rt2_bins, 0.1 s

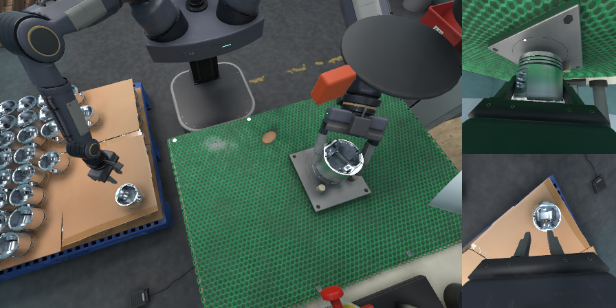R 463 -516 466, 11 -7 -99, 86 -50 13, 34. L 764 147 832, 64 -42 -64, 54 84 0, 85. Camera 848 -126 1279, -38 10 -92, 30 95 -2

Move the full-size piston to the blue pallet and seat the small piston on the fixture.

0 128 128 128 128 128 128 176 128 128 128 128 128 128 82
